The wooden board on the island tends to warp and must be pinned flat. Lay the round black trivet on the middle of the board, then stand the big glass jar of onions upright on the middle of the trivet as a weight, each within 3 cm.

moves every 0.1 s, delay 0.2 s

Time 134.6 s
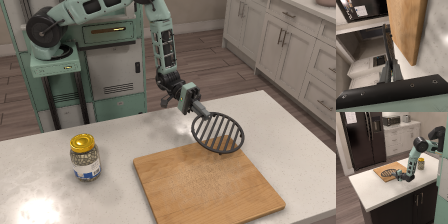C536 R534654454559521422485598515007e481560512

R480499442500497501500e492498459
R480503444500498501500e493503462
R483509455500499501500e496509469
R487513468e500514477
R493515484e503517486
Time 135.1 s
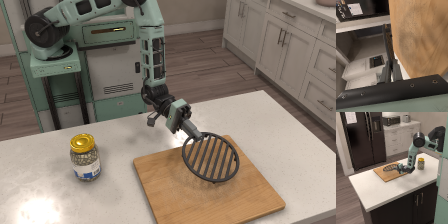C536 R525654426562526426480596518007e477557492

R497513493e504515493
R500508500e503509499
Re502504501
R499498501499499499500
hold
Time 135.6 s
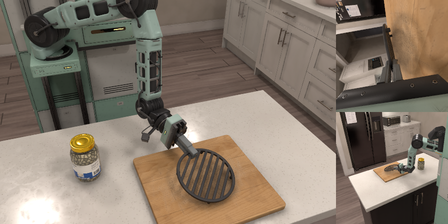C536 R521661417562527426479596518007e477564485

hold
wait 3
R500497502
Re501499503
hold
hold
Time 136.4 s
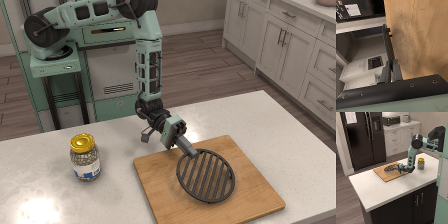C536 R521661417562527427479596518007e477564485

hold
R500499501501500500520
R500500501502500501537
R500502500504500503500
R500505500507500504540
